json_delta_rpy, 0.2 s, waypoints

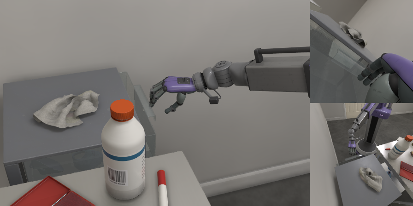R 789 18 169, 43 25 -87, 73 46 50, 43, tips 15 19 122, 21 77 123, 4 76 123, -13 77 119, -28 79 107. Camera 282 907 942, 41 -69 -60, -85 -52 1

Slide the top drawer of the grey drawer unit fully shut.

{"arm": {"position": {"x": 12.1, "y": 13.1, "z": 0.0}, "rotation": {"roll": 0.0, "pitch": -0.1, "yaw": 0.0}, "grip": 0.48, "thumb": {"thumb_x": -0.1, "thumb_y": -0.2, "thumb_z": -0.7}, "index": {"index_x": 0.2, "index_y": 3.7, "index_z": 0.6}, "little": {"little_x": 0.0, "little_y": 0.2, "little_z": -0.1}}}
